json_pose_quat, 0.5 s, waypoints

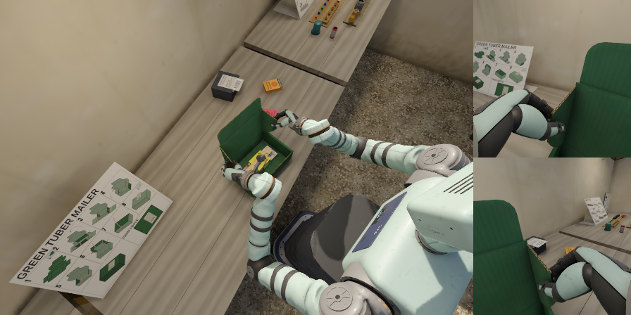R 555 -123 181, 58 47 -67, 61 -79 -2, 5, tips 16 31 104, 16 50 106, 4 46 106. L 557 115 181, 57 -47 -67, -63 -78 2, 5, tips 16 -34 105, 16 -54 107, 3 -49 106. Base. Camera 309 301 937, 30 -26 -92, -72 -69 -4
{"right": {"position": [0.555, -0.123, 0.181], "rotation": [0.142, -0.866, -0.292, -0.381], "gripper": 0.005, "thumb": [0.016, 0.031, 0.104], "index": [0.016, 0.050, 0.106], "middle": [0.004, 0.046, 0.106]}, "left": {"position": [0.557, 0.115, 0.181], "rotation": [0.144, 0.864, -0.299, 0.378], "gripper": 0.005, "thumb": [0.016, -0.034, 0.105], "index": [0.016, -0.054, 0.107], "middle": [0.003, -0.049, 0.106]}, "base": [0.000, 0.000, 0.000]}

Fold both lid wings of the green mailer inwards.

{"right": {"position": [0.566, -0.186, 0.179], "rotation": [0.298, -0.713, -0.516, -0.370], "gripper": 0.044, "thumb": [0.013, 0.008, 0.105], "index": [0.017, 0.070, 0.106], "middle": [0.004, 0.069, 0.106]}, "left": {"position": [0.569, 0.177, 0.181], "rotation": [0.301, 0.710, -0.521, 0.366], "gripper": 0.042, "thumb": [0.013, -0.010, 0.105], "index": [0.017, -0.071, 0.105], "middle": [0.003, -0.069, 0.106]}, "base": [0.000, 0.001, 0.000]}
